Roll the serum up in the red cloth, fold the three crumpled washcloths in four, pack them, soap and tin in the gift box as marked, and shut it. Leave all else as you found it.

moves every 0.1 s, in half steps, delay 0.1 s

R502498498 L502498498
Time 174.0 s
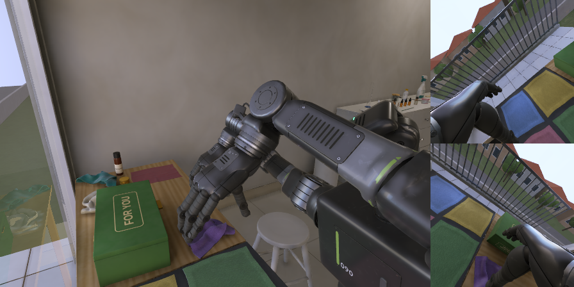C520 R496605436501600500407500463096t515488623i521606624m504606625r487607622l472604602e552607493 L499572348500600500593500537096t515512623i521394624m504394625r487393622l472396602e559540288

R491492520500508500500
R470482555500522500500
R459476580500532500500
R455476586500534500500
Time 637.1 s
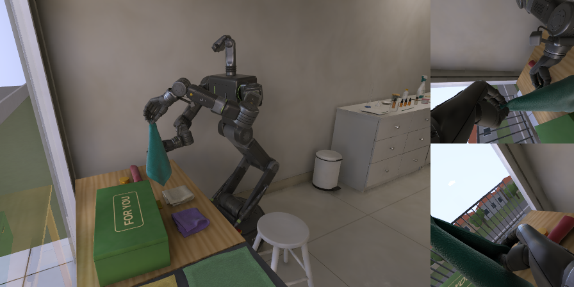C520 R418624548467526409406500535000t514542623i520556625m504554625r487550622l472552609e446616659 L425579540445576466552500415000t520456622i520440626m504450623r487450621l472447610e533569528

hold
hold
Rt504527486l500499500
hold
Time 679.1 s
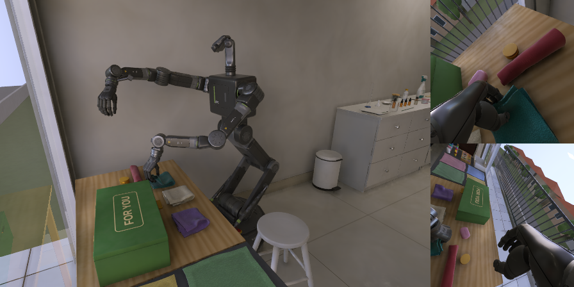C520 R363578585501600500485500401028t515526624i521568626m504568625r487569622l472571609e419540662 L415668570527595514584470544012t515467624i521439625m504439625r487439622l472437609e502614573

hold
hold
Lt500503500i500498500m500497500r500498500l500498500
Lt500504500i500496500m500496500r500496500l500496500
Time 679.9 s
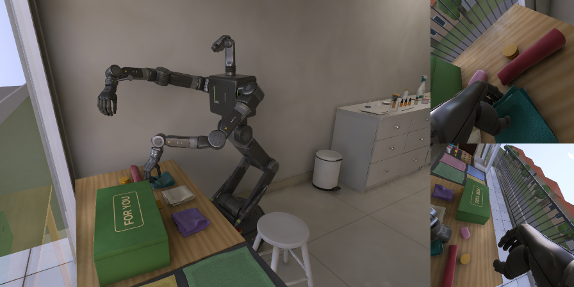C520 R363578585501600500485500401028t515526624i521568626m504568625r487569622l472571609e419540662 L415668570527595514584470544027t515474624i521432625m504432625r487431622l472429609e502614573

L490486496
L488482494
L488480494
L492474494498500504500
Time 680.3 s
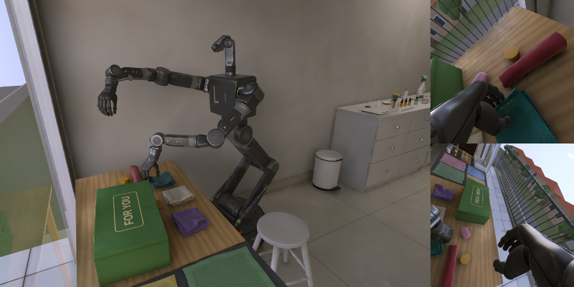C520 R363578585501600500485500401028t515526624i521568626m504568625r487569622l472571609e419540662 L412665569527595514584470544028t515474624i521432625m504432625r487431622l472429609e499612573

L492464494496500506500
L492462494496500508500
L494460494496500510500
L506452494493498514500
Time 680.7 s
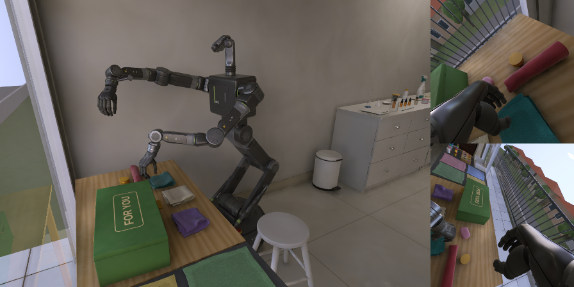C520 R363578585501600500485500401028t515526624i521568626m504568625r487569622l472571609e419540662 L410658568522597512586475545028t515474624i521432625m504432625r487431622l472429609e499611571

L522440495489496518500
L528434497489494522500
L528438497489496522500
L518460499492498512500
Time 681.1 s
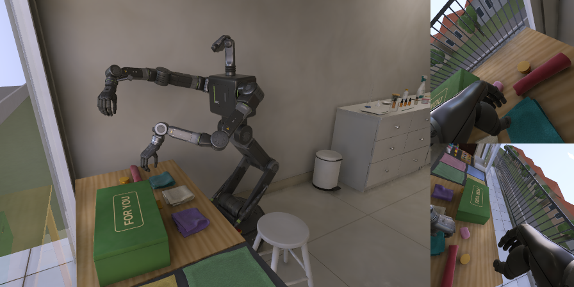C520 R363578585501600500485500401028t515526624i521568626m504568625r487569622l472571609e419540662 L413646566508600504587491549028t515474624i521432625m504432625r487431622l472429609e508616567

L508486500
L502498500500500500500
hold
B501500500
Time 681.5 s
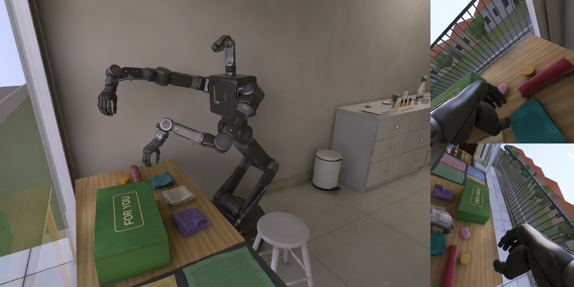C520 R363578585501600500485500401028t515526624i521568626m504568625r487569622l472571609e419540662 L414643566504600502587495550028t515474624i521432625m504432625r487431622l472429609e509616566

B508498503
B521496507
B533494510
B539493511
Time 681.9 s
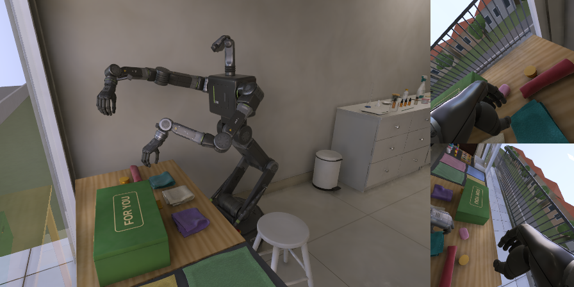C520 R360577582500600500487500401028t515526624i521568626m504568625r487569622l472571609e412540657 L411642563504600502586496551028t515475624i521432625m504432625r487431622l472429609e503616563

R492506496500500500500 B536493511
B524495508
B509498503
R522482511
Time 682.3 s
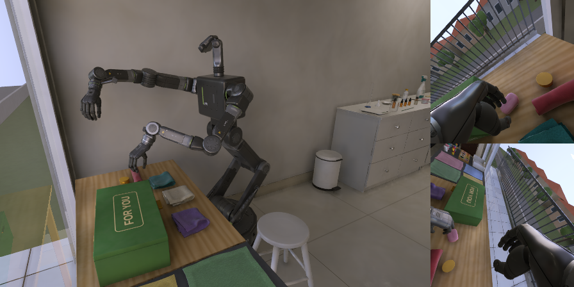C520 R346580570501600501489501401028t515526624i521568626m504568625r487569622l472571609e400539652 L399644553505600503585494553028t515474624i521432625m504432625r487431622l472429609e495616558

hold
hold
hold
hold
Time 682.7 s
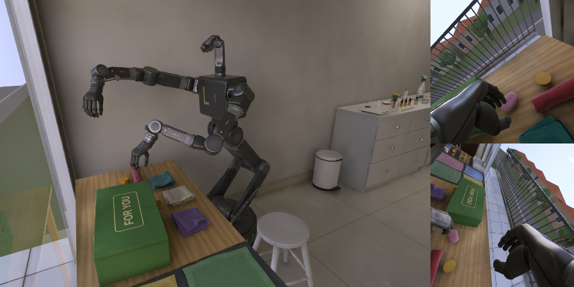C520 R350577572500600500489500401028t515526624i521568626m504568625r487569622l472571609e401540651 L402643555504600502585496553028t515475624i521432625m504432625r487431622l472429609e495616558

L498498500
hold
hold
hold
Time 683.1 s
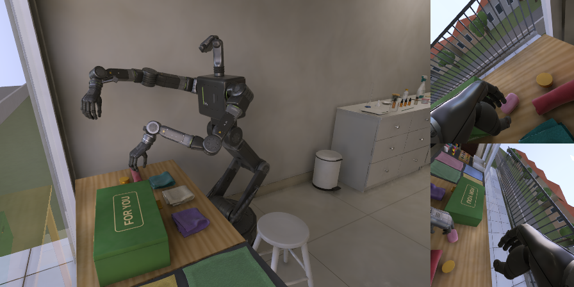C520 R349578571500600500489500401028t515526624i521568626m504568625r487569622l472571609e401539652 L401643554504600502585495553028t515474624i521432625m504432625r487431622l472429609e495616558

L506496496498500502500
R502510500 L533480481492500512500
R504518500 L567462463487500525500t500501500i500499500m500499500
R506520502 L584452455483500531500
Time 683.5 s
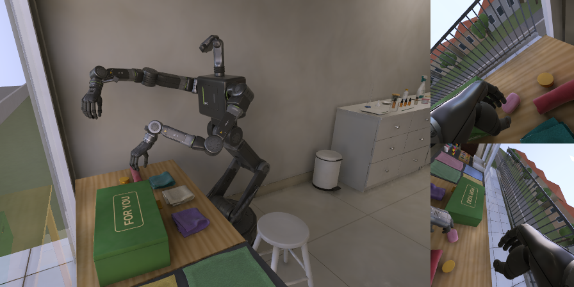C520 R348580571500600500489500401028t515526624i521568626m504568625r487569622l472571609e400540652 L405640551498600498585502553028t515475624i521432625m504432625r487431622l472429609e504619554

R506518502 L586452453481502531500r500499500l500499500
R504520502 L584454453481500531500
R502520502 L580458451481500529500
R502514502 L570478439483502527500
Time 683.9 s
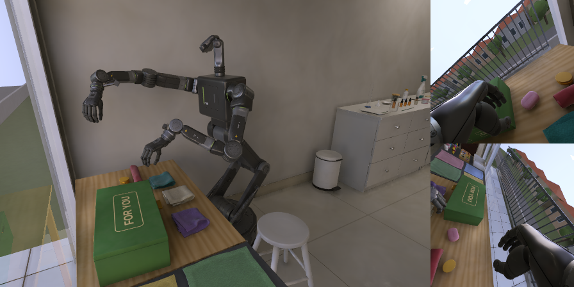C520 R349584571500600500489500401028t515526624i521568626m504568625r487569622l472571609e399542654 L422631541475596485581529551029t515475624i521431625m504431625r487430622l472428609e529622548

L557502426487502523500e607486480
L551514420489502520500e599480484
L551514418487500523500e594480492
L553514418487500523500e586482501
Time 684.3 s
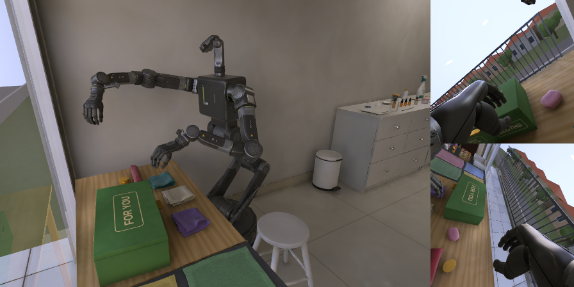C520 R349586571500600500489500401028t515526624i521568626m504568625r487569622l472571609e399542654 L434630524460588476576547545029t515475624i521431625m504431625r487430622l472428609e551619545

L553514418487502521500
L551514420487502521500
L551514420487502523500
L551514420487500523500
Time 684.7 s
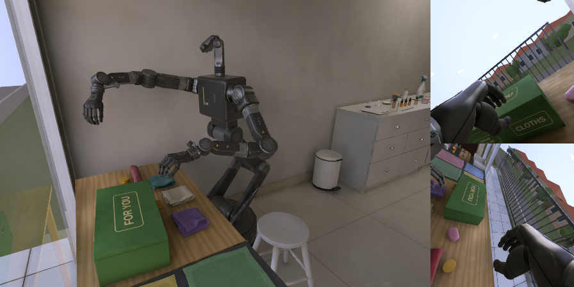C520 R349586571500600500489500401028t515526624i521568626m504568625r487569622l472571609e399542654 L444634506446578469567562539029t515475624i521431625m504431625r487430622l472428609e565616547

L549514420487500523500
L549514422487502523500
L545514426487502521500
L530508455492500512500
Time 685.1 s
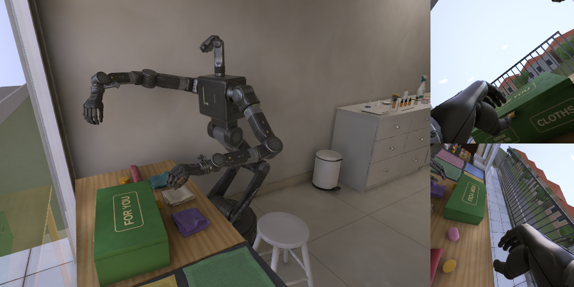C520 R349586571500600500489500401028t515526624i521568626m504568625r487569622l472571609e399542654 L455637488434565462557576532029t515475624i521431625m504431625r487430622l472428609e568618551

hold
hold
L498496504
hold
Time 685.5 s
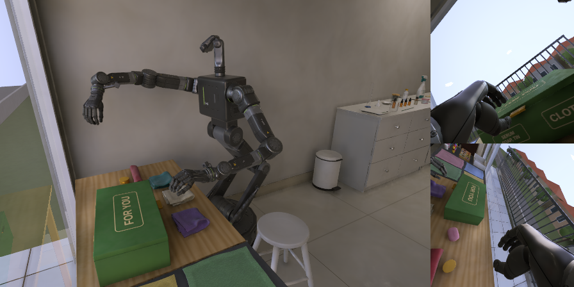C520 R349586571500600500489500401028t515526624i521568626m504568625r487569622l472571609e399542654 L457637485432562461554579531029t515475624i521431625m504431625r487430622l472428609e568619552

hold
L498496502
L496496504
L498496504
hold
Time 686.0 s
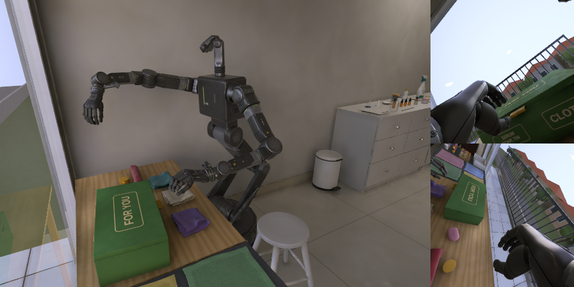C520 R349586571500600500489500401028t515526624i521568626m504568625r487569622l472571609e399542654 L456637485432562461554578531029t515475624i521431625m504431625r487430622l472428609e567619552

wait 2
R500496504 L500496502
hold
Re500504498 Le502506498
Re500508498 Le504510496
R502498502e498510500 L500496502e506512492
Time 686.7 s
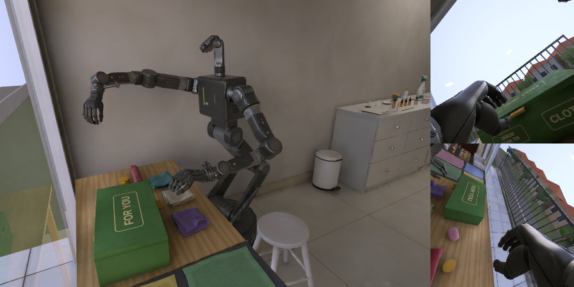C520 R349585571500600500489500401028t515526624i521568626m504568625r487569622l472571609e399543654 L456637485432562461554578531029t515475624i521431625m504431625r487430622l472428609e568620551

Re498508500 Le508510490
R500494504e498512500 Le510512490
Re496514500 L502494502e510514488
Re496516500 Le510518488
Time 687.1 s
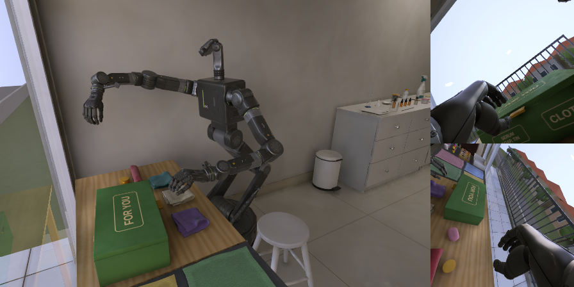C520 R349585571500600500489500401028t515526624i521568626m504568625r487569622l472571609e398546654 L456637485432562461554578531029t515475624i521431625m504431625r487430622l472428609e570622549

Re496516500 L500494504e509518486
Re496518500 Le509518484
Re496518500 L500494502498500502500e509518482
R502494504e496520500 Le509518482
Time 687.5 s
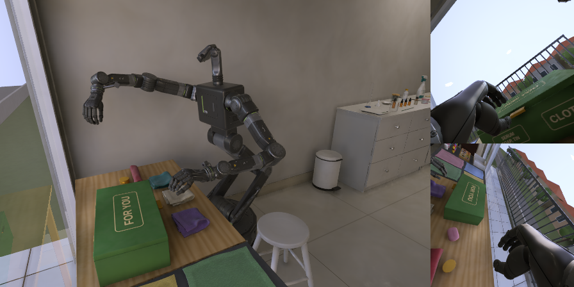C520 R349585571500600500489500401028t515526624i521568626m504568625r487569622l472571609e397549654 L456637485432562461554578531029t515475624i521431625m504431625r487430622l472428609e572626546

Re494520500 Le509518482
Re496520498 Le509516482
Re496522496 Le509516482
Re494524496 Le507516482
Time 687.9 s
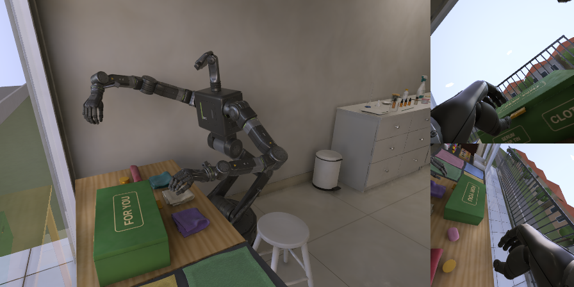C520 R349585571500600500489500401028t515526624i521568626m504568625r487569622l472571609e396554654 L456637485431561461553579530029t515475624i521431625m504431625r487430622l472428609e574630542

Re494524496 Le507514482
Re496522494 L500494502500500500500e507512482
Re496524492 Le505512482
Re496524492 Le505512484
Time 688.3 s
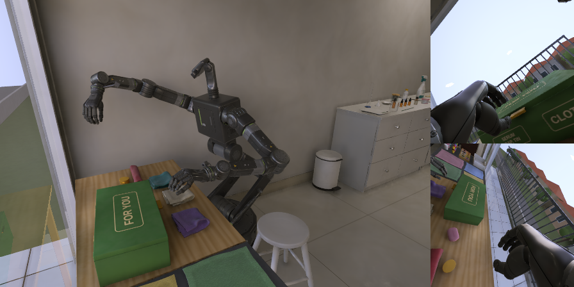C520 R349585571500600500489500401028t515526624i521568626m504568625r487569622l472571609e395559654 L456637485432561461553579531029t515475624i521431625m504431625r487430622l472428609e575633538

Re496524492 Le503510484
R500498504e498524490 L502498502e505510486
Re498526488 Le503512486
R502500502e497526486 L500498504e503510486
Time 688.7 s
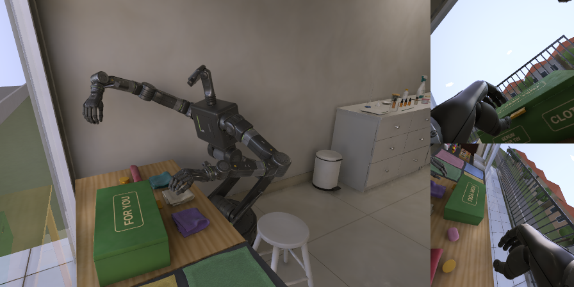C520 R349585571500600500489500401028t515526624i521568626m504568625r487569622l472571609e394564652 L457637485432562461553579531029t515475624i521431625m504431625r487430622l472428609e576635535

R502500502e497528484 Le501510486
Re499528482 L500498502e501510486
Re499524484 Le500510490
R500500504e499518486 L500498502e500508492
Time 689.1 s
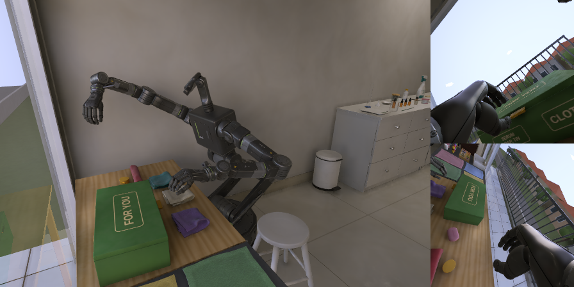C520 R349585571500600500489500401028t515526624i521568626m504568625r487569622l472571609e393569649 L456637484432562461553579531029t515475624i521431625m504431625r487430622l472428609e577637533

Re502512490 L500496504e500506494
Le500506496
hold
hold
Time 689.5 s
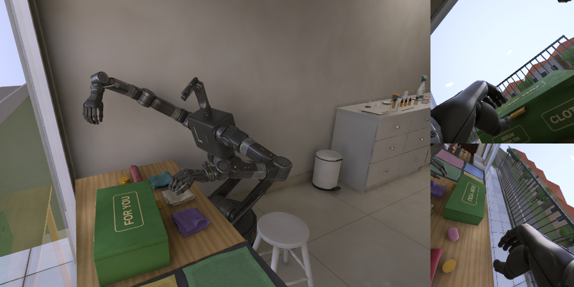C520 R349585571500600500489500401028t515526624i521568626m504568625r487569622l472571609e394571648 L456637485432561461553579531029t515475624i521431625m504431625r487430622l472428609e577638532

hold
hold
hold
hold
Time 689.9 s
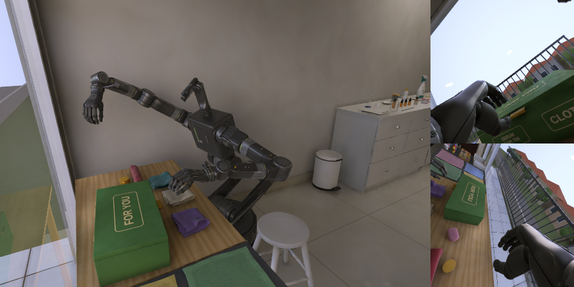C520 R349585571500600500489500401028t515526624i521568626m504568625r487569622l472571609e394571648 L456637485431561461553579531029t515475624i521431625m504431625r487430622l472428609e577638532

L488512492t500502500i500499500m500498500r500499500l500499500
L473526483498500502500t500503500i500497500m500497500r500497500l500497500
L467532477
L467532479498500502500t500503500i500497500m500498500l500497500
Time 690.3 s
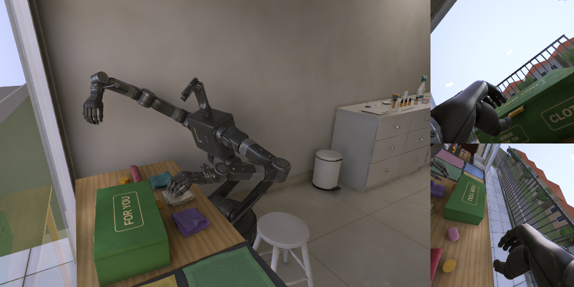C520 R349585571500600500489500401028t515526624i521568626m504568625r487569622l472571609e394571648 L453641482431561460553580530033t515477624i521429625m504429625r487428622l472426609e573641529

L467532481498500502500m500498500r500498500
L467530483r500499500
L469516487500502502500
L474502491
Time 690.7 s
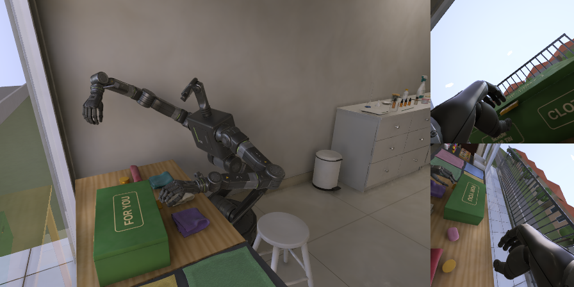C520 R349585571500600500489500401028t515526624i521568626m504568625r487569622l472571609e394571648 L445648477430560460552580529037t515479624i521427625m504427625r487426622l472424609e565648526

L478496493
L478496493
L478498493
L480498493
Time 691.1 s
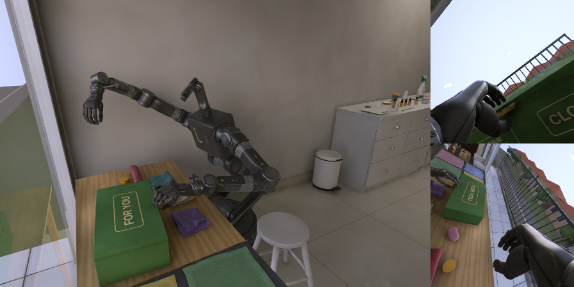C520 R349585571500600500489500401028t515526624i521568626m504568625r487569622l472571609e394571648 L440648475430559461552581529038t515479624i521427625m504426625r487426622l472424609e560648524

L488496496
L496496500
hold
hold
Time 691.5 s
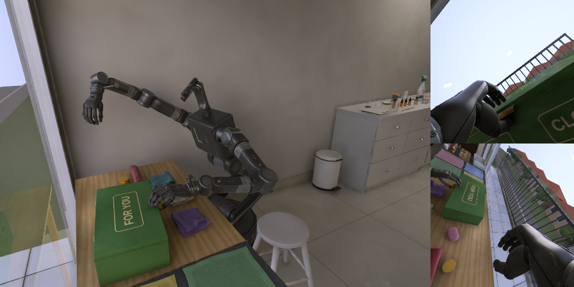C520 R349585571500600500489500401028t515526624i521568626m504568625r487569622l472571609e394571648 L438648474430559461552581529038t514480624i521427625m504426625r487426622l472424609e558649523

hold
hold
hold
L502498504
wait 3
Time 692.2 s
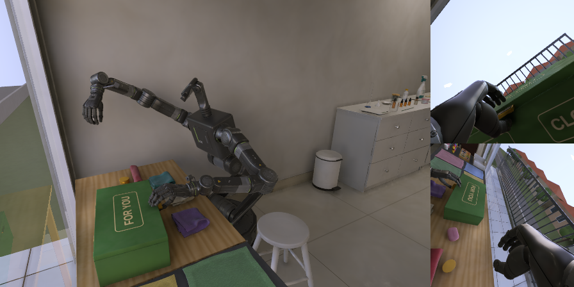C520 R349585571500600500489500401028t515526624i521568626m504568625r487569622l472571609e394571648 L438648474430559461552581529038t515480624i521427625m504426625r487426622l472424609e559649523

L500492502
L500488502
L500486502
L500486502
L500484502
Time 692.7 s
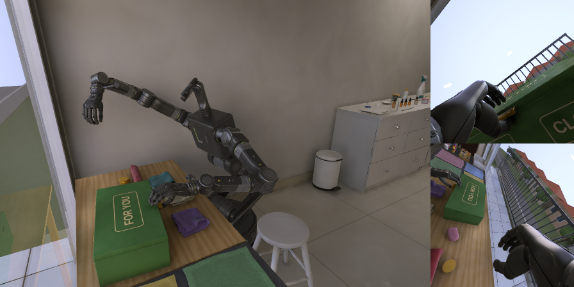C520 R349585571500600500489500401028t515526624i521568626m504568625r487569622l472571609e394571648 L438646474430559461552581529038t515480624i521427625m504426625r487426622l472424609e559647522

L500484504
L500484504t501499500
L500482502
L500482502
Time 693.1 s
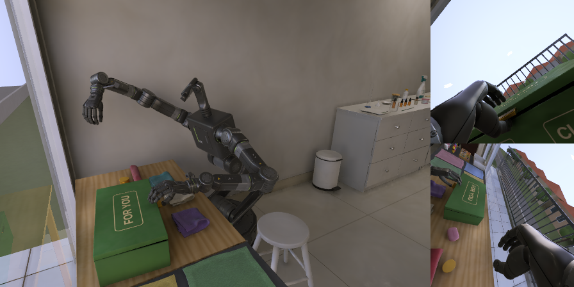C520 R349585571500600500489500401028t515526624i521568626m504568625r487569622l472571609e394571648 L437643474430559461552581529039t515480624i521427625m504426625r487426622l472424609e559645521

L500486504
L502490504
hold
hold
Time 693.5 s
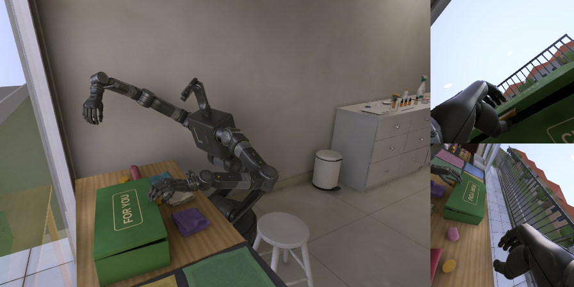C520 R349585571500600500489500401028t515526624i521568626m504568625r487569622l472571609e394571648 L437641474430559461552581529039t515480624i521427625m504426625r487426622l472424609e559644521

hold
L494478500498496502500t500498500
L488458498498494502500
L486446497498496502500
L484444497498496502500
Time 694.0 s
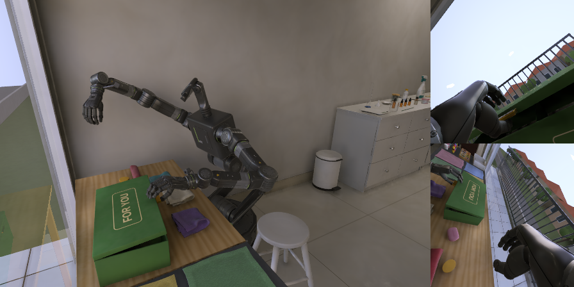C520 R349585571500600500489500401028t515526624i521568626m504568625r487569622l472571609e394571648 L436636473430558458550581530038t515480624i521427625m504426625r487426622l472424609e556642519

L482440495
L482436495498496502500
L480434495498496502500
L476436495500496502500
